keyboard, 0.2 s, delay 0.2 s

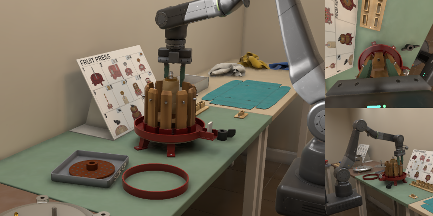R 49 352 1513, 0 100 0, 98 0 -17, 40. Base. Camera 542, 1 28 96, 100 -2 0

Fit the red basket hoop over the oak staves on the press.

> d13 r25 s26 e3 x20
